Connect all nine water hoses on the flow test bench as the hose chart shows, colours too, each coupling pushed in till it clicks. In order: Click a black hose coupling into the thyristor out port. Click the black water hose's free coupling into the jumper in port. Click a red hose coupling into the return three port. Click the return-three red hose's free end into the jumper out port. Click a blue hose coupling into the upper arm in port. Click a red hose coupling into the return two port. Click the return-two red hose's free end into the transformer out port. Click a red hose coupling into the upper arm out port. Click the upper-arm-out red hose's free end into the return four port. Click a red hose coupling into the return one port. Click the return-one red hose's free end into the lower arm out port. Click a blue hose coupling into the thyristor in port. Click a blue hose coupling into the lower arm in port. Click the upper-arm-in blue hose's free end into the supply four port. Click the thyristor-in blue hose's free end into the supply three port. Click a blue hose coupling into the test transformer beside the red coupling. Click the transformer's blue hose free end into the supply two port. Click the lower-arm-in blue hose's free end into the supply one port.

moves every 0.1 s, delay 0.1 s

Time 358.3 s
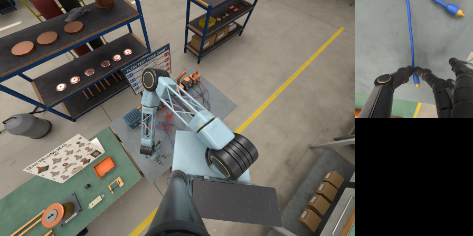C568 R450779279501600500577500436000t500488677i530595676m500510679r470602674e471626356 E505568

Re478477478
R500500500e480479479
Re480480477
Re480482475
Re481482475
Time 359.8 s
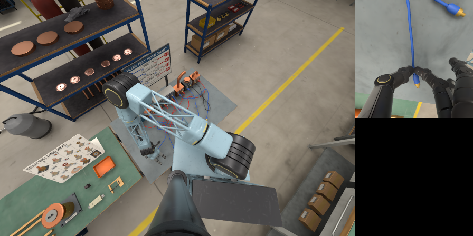C568 R450779279501600500577499436000t500488676i530595676m500510679r470602674e446602321 E505568

Re491493479
Re492494480
R499500501500501500500e493496482
R492499506500508501500
R483498513500516501500
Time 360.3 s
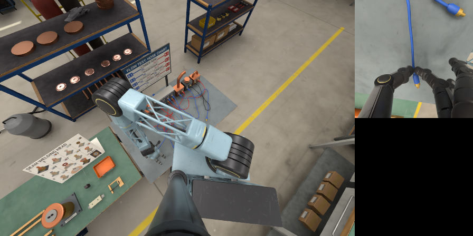C568 R450779280501600500576499435000t500488676i530595676m500510679r470602674e442599311 E505568

R476497521500525500500
R472497524499530501500
R471497526499533501500e507495512
R472498529499534501500e505495507
R472498530500533501500e503495503
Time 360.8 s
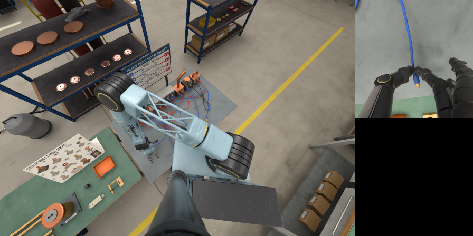C568 R437778291499600499536499407000t500489676i530595676m500510679r470602674e445596316 E505568

R474498530500533502500e502497502
R478498531500531502500e500496499
R482499530500529501500e499498497
R485499528500527501500e501501502
R487498527501525501500e507501514
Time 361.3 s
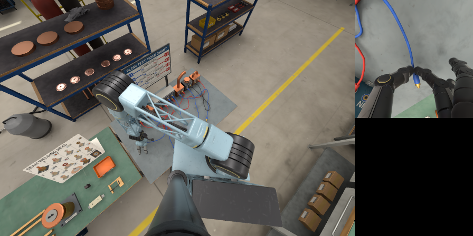C568 R425777306497600500480499402000t500489676i530595676m500510679r470602674e445594316 E505568

R489498528501524501500e510502520
R492498532500527501500e507500513
R494499536500530501500e504500507
R492502537501530501500e504505509
R488507536501528501500e504512512
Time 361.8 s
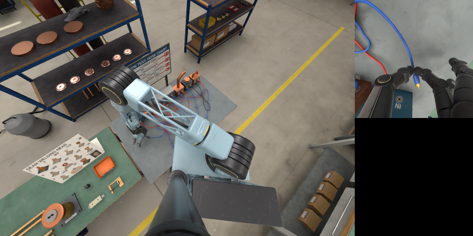C568 R421777321497600502441499420000t500489676i530595676m500510679r470602674e448595322 E505568

R485510531501519501500e504515513
R485510523e503515511
R490507512500501500500e501511506
Re499504500
hold
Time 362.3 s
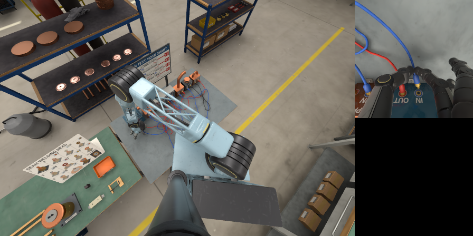C568 R414781335497600503421500439000t500489676i530595676m500510679r470602674e451602329 E505568

hold
hold
R498500503499501499500
R495499506497501498500
R494499509
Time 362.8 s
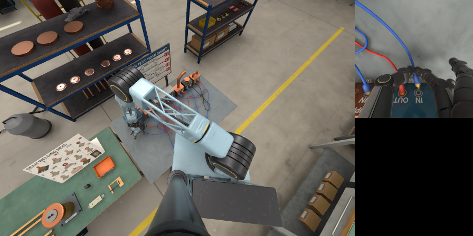C568 R413781336498600503420500439000t500489676i530595676m500510679r470602674e453603333 E505568

R494498509498500499500
R494499506
R495499506
R496500506
R497500505
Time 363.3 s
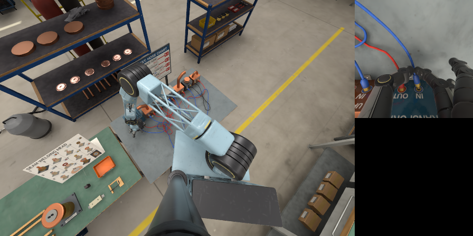C568 R411781339500600500420500439000t500489676i530595676m500510679r470602674e457605338 E505568

R497500502
hold
hold
hold
R494498498501497501500
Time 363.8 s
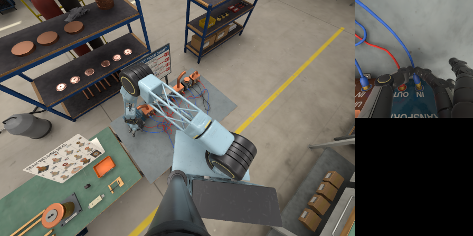C568 R410781340500600500420500439000t500489676i530595676m500510679r470602674e457606339 E505568

R490497496502494502500
R488497496502493502500
R489498500502495502500
R491499506
R491499509
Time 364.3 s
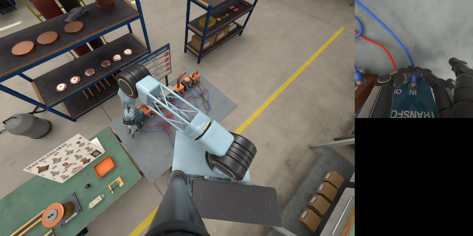C568 R406781339498600502426500433000t500489676i530595676m500510679r470602674e455606337 E505568

R490499511
R488498513
R489498513
R492498509
R496498502
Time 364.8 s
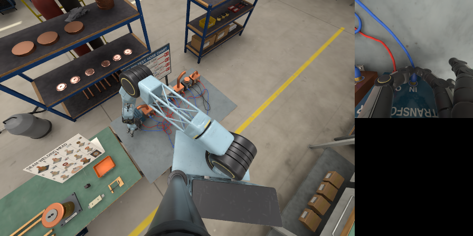C568 R404781341499600502426500433000t500489676i530595676m500510679r470602674e456608339 E505568

R500498498
R500498498
hold
hold
hold
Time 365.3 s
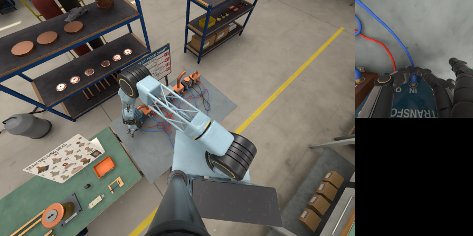C568 R405781339498600502426500433000t500489676i530595676m500510679r470602674e455606337 E505568

hold
R498497501t500522489r500506497
Rt500514492i500508497m500477487r500509494
R498496501t500499497i500520489m500496495r500514490
R498495501500499500500t500489499i500522487m500509499r500518486
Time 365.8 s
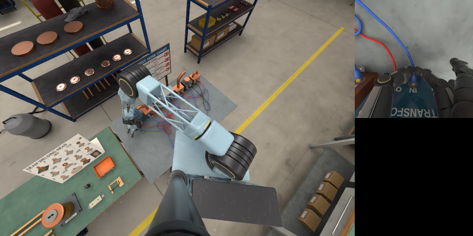C568 R405780339498600503426500433000t500488676i530604672m500510678r470610669e455606337 E505568

R501487499500497500500t500488500i500518488m500512500r500515488
R507481495500493500500t500490501i500512490
R512478491500483500500i500507494m500505501r500503497
R516480489500474500500t500499500i500505496
R520485489500468499500
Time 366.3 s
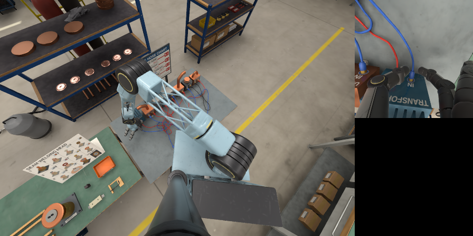C568 R408773337497600502438500421021t500477676i530622660m500521678r470624657e457599338 E505568

R521489488500465499500i500502498
R522492487500464499500
R523494487500464499500
R524496487499464499500i500503497
R523497488499464499500i500503497e508494506
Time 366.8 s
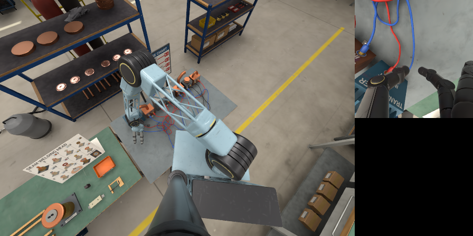C568 R420768330497600500503500400021t500477676i530623659m500521678r470624657e463591342 E505568

R523498488500464499500e504494502
R523499487500464500500e502494500
R524500487500465500500
R524500488500465499500
R524500488501464499500
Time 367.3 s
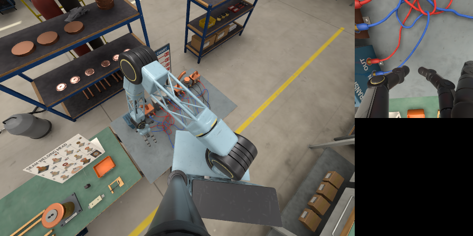C568 R432767324498600499563500422021t500477676i530622659m500521678r470624657e464588341 E505568

R523500488501464499500
R523500488500464499500
R524500488500465499500
R525500488500465500500e498497496
R524500487501464500500e499499498
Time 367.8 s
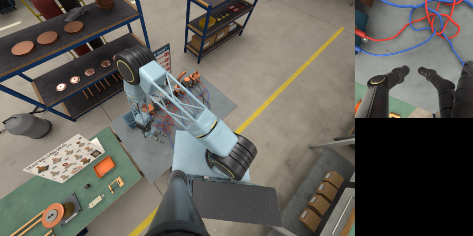C568 R444767317499600499597500476021t500477676i530622659m500521678r470624657e463585338 E505568

R523500487501464500500
R525500487501465500500
R533500483500469499500
R542501478500474499500
R552501473500484500500
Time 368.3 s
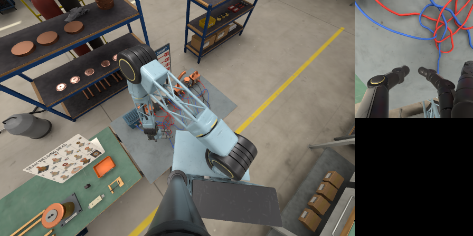C568 R457767310500600500595500531021t500477676i530622659m500521678r470624657e464586340 E505568

R559501470
R562504468500500500500
R560509467e522547531
R551521471
R540532478
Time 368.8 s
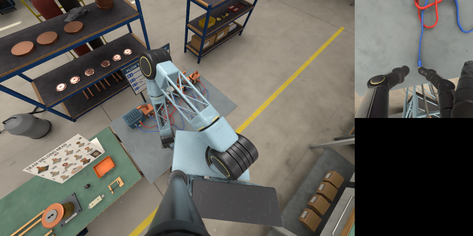C568 R488771294500600500592500540021t500477676i530622659m500521678r470624657e478607360 E505568

R523535488
R509530496
R501517500
hold
R501500500
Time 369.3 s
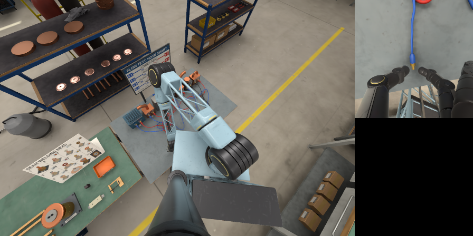C568 R494783290500600500592500539021t500477676i530622659m500521678r470624657e480625363 E505568

hold
R500500501500499500500t500502500i500503498m500498500
R494501509500496500500t500501500
R489503518500493500500t500506498i500500499m500491497r500497502
R486507523500492500500t500501500i500501499m500499500r500501500
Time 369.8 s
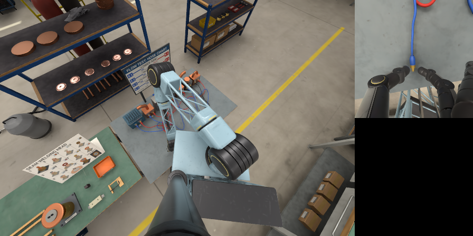C568 R493783293500600500591500543018t500478676i530624658m500519678r470624657e479624362 E505568

R486512523500493500500t500503499m500496498r500501500e489489492
R491516516t500509497i500496504m500486495r500496503e490501492
R495517507t500499500i500501500m500500501r500499500e496511497
R500511502t500505498i500497503m500494498r500499501e500511500
Rt500496502i500502498m500509503r500503497e501504501
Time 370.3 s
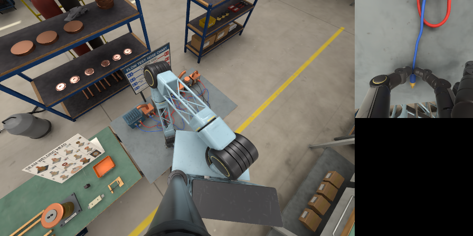C568 R488790300500600500587500549004t500483674i530623658m500510676r470619662e476622360 E505568

Rr500505496
Rt500496503m500508503r500504496
Rt500495503i500503497m500504502
Rt500497502m500501501
Rt500501502m500497501
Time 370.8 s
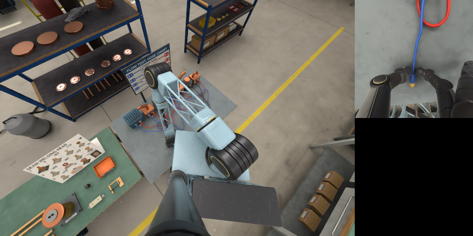C568 R489791301500600500587500549009t500483675i530622659m500516677r470624657e476623360 E505568

R500500499t500503501i500503497
R500501499t500503501m500496500
R500503499t500505500m500495500
R501503500m500495500
Rt500504500m500495500
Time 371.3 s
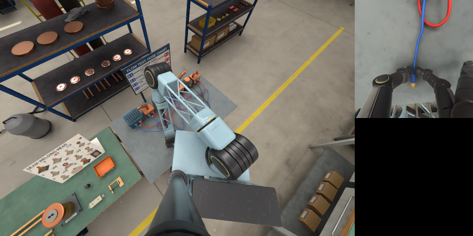C568 R488791300499600500587501549002t500487676i530621660m500512678r470624657e476623360 E505568

Rt500505500m500494500
Rt500506499m500493499
Rt500503499m500496498
Rt500511495i500501499m500484493r500497503
Rt500518491i500498502m500473486r500493506
R501503500t500523489i500494505m500466481r500493506
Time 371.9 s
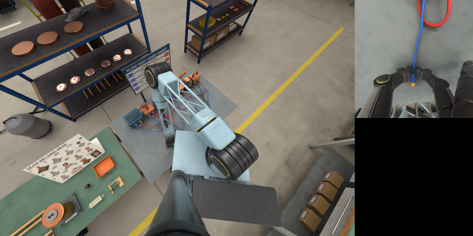C568 R488790300499600500587501549001t500487677i530621661m500511679r470624657e477623360 E505568

R501498501i500493506r500492506
R501492502i500492506r500492506
R500488502i500494504r500492506
R499487501t500518492i500494504m500474487r500492505
R500492500t500513495i500494504m500482492r500492505
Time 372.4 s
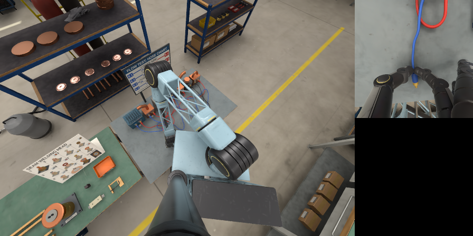C568 R488788301499600500587501549000t500487677i530611668m500509678r470612667e477620360 E505568

Rt500512495i500494504m500483493r500492505
Ri500496502r500492505
Ri500499500m500482492r500493503
Rt500513494i500499500r500496502
R501500501500499499500t500514494i500497502m500481491r500497501
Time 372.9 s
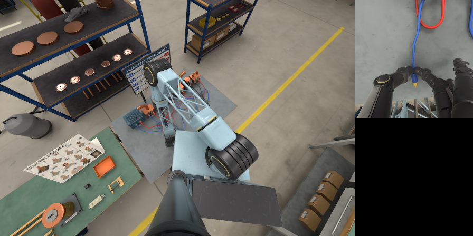C568 R488786301500600500587500549000t500486677i530603673m500510679r470599675e477617360 E505568

R509499506500493499500i500495502m500480491r500496501
R517499512500487500500t500515494i500496502m500479490r500497501
R524499515500484500500t500516493m500478489
R527500517500483500500t500518492i500497501m500475487
R526500517500482500500t500520491m500472485
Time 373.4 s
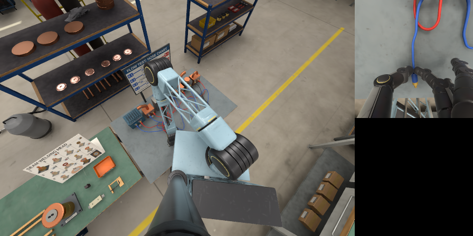C568 R495786306500600500577500564000t500487677i530599675m500510679r470595676e478616361 E505568

R525500518500482500500t500522489m500469483
R525499519500482499500t500523488i500498501m500467481
R526499519500482499500
R525499520500482499500
R525500520500482500500
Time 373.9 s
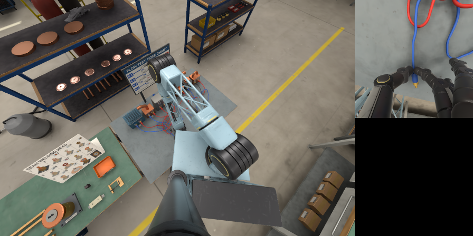C568 R507785314501600500555500584000t500487677i530595676m500509679r470595676e482614364 E505568

R524500521500482500500
R524500520500482499500e504498502
R521499519501484499500e502497501
R518499515500486499500e504498502
R512500510500491500500e504501502
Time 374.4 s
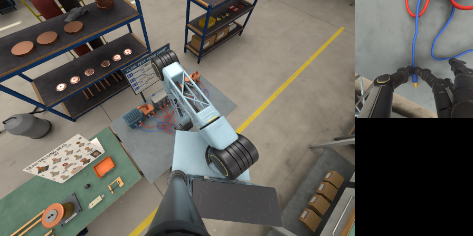C568 R520785326501600500523500597000t500487677i530595677m500509679r470595676e488612367 E505568

Re499500500
R501500500t500521490m500470484r500499500
Rt500515493i500498501m500478489r500498501
Rt500512495m500483493
Ri500499500
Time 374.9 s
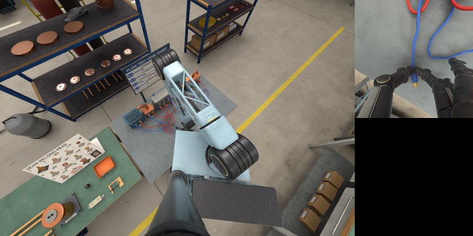C568 R522785327501600500518500598000t500487677i530594677m500509679r470594676e488612367 E505568

Ri500501499m500483492
Rm500482492r500501500
R501500500t500514494m500481491
R507500503500498499500
R514500507500497498500m500480491
